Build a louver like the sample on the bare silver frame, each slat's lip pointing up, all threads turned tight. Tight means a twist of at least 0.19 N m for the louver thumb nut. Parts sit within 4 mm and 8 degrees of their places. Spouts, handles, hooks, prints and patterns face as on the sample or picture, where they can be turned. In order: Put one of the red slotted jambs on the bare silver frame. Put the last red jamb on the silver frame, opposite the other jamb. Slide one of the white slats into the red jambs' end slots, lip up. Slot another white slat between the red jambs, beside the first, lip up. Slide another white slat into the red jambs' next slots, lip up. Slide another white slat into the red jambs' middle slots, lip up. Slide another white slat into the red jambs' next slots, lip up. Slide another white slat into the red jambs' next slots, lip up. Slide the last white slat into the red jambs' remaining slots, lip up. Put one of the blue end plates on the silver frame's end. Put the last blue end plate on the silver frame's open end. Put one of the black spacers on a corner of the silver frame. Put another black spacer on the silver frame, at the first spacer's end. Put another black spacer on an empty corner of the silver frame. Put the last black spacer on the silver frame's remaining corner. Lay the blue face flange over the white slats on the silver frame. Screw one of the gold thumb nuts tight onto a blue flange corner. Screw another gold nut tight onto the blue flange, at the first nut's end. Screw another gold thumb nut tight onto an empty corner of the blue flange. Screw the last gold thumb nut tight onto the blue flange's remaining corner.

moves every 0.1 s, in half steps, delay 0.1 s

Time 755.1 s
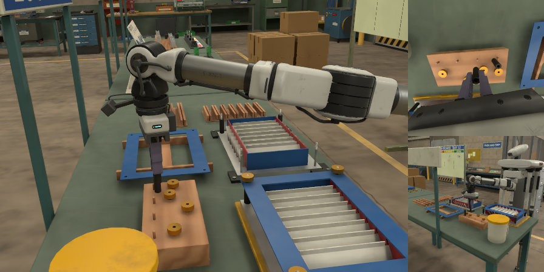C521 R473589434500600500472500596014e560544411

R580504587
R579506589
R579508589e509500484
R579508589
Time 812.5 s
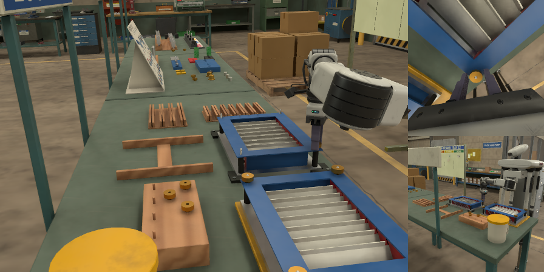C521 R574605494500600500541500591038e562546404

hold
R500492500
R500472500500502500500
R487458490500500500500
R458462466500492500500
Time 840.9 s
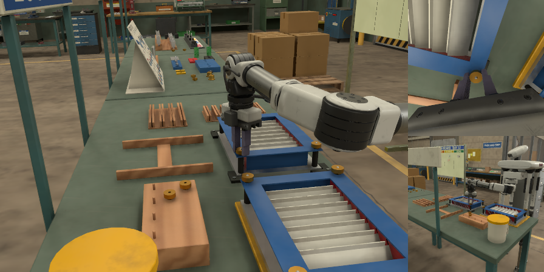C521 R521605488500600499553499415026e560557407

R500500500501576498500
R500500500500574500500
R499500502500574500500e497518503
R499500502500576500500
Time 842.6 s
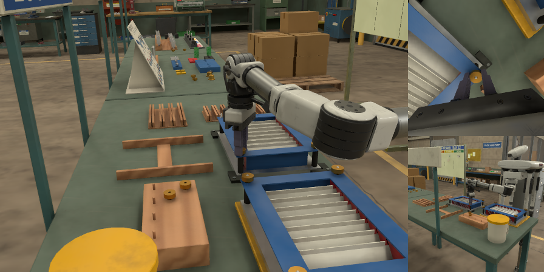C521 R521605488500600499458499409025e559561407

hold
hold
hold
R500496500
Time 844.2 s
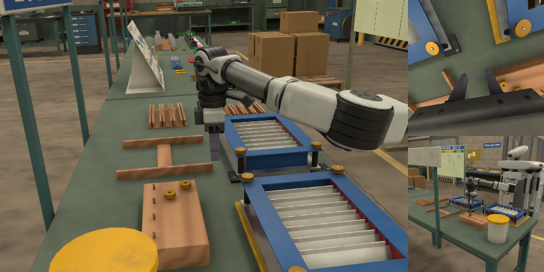C521 R502597466501600500507500400040e563555402

R449502443499460502500
R447502440500460500500
R447502442500460500500
R449500443499460502500
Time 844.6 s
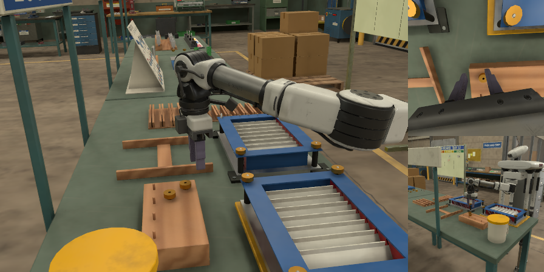C521 R491598454500600500534500406040e563554402

R450504445499460502500
R453510447499462502500
R462516457502470501500
R473518471499480502500
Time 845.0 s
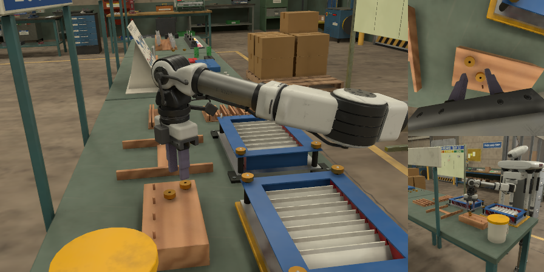C521 R481599443500600500559500419040e561554404

R486514483499490502500
R492508492499496502500
R497504497500498500500
R500502500
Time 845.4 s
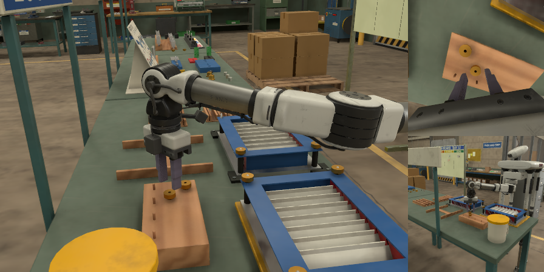C521 R477601439500600500567500425040e561556405

hold
hold
hold
R501500503500494500500
R503500503500486500500
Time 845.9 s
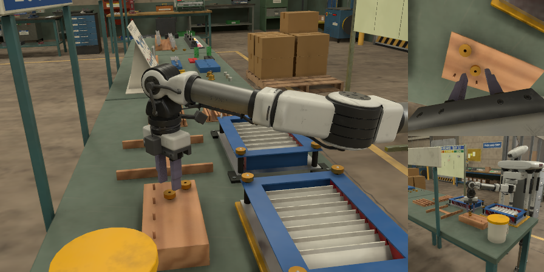C521 R477602439500600500567500426040e561556405

R504500506500476500500
R504502506500468500500
R506502507500462500500
R506502507500460500500
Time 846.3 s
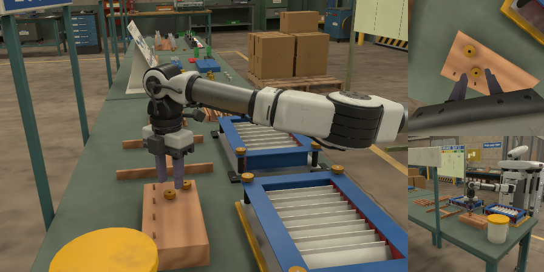C521 R478602440500600500579500439040e561556405

R506502507500460500500
R505502509500460500500
R507502509500460500500
R507502509500460500500
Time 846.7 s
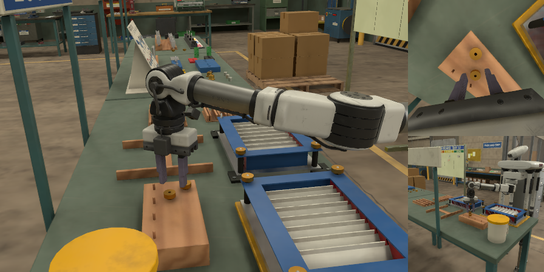C521 R479602441500600500593500464040e561556405

R506502507500460500500
R505502509500460500500
R505502509500460500500
R507502509500460500500
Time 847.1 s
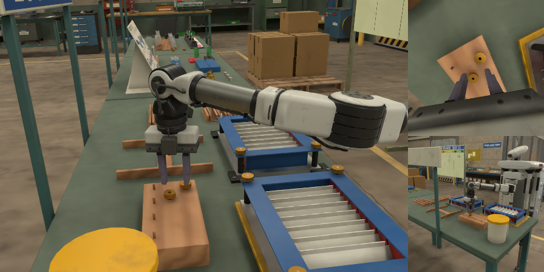C521 R480603443500600500600500492040e561555404

R506502507500462500500
R506502507500462500500
R505502509502460501500
R507502509502460501500
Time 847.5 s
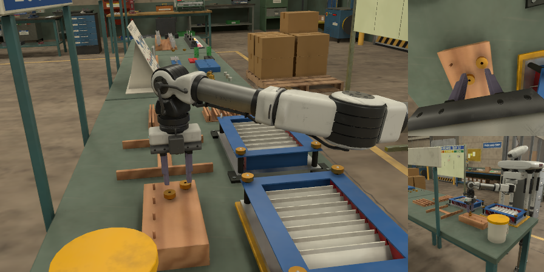C521 R481603445500600500598500519040e562555404

R507502509500460500500
R506502507500460500500e499508497
R505502509500460500500e498506499
R506502507500460500500
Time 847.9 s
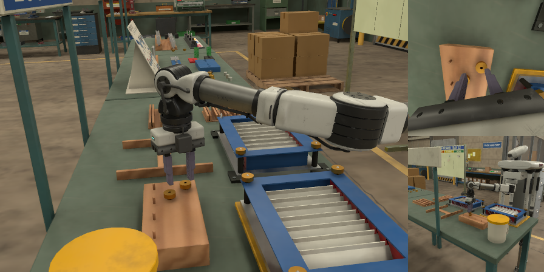C521 R483603446500600501589500546040e562555403

R508502508500460500500
R508502508500462500500
R505502509500462500500
R505502509500460500500
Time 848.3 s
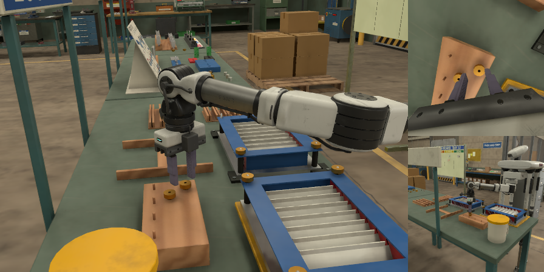C521 R484604448500600500573500569040e562555403

R505504509500462500500
R506510507500466500500
R505522504500478500500
R502532501500490500500
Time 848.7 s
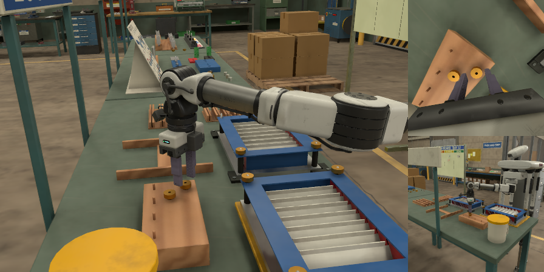C521 R485605450500600500553500585040e562555403

R500524500
R499510502
hold
R500500500500500500460
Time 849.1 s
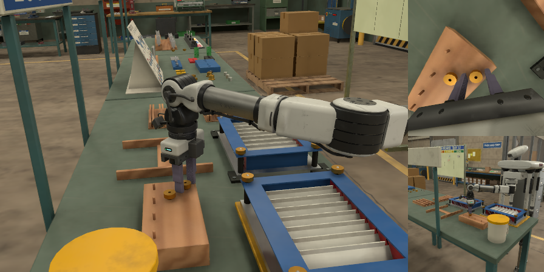C521 R485609450500600500551500586040e562557402

hold
hold
hold
hold
hold
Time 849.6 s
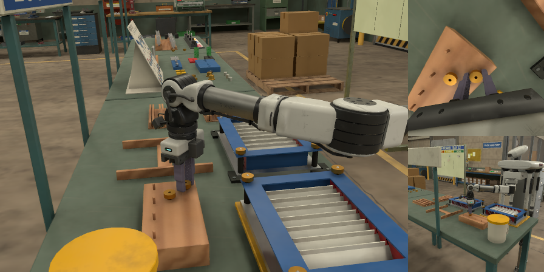C521 R485609450500600500551500586027e562557402

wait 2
R500480500
R501460503
R512438518
R525434539
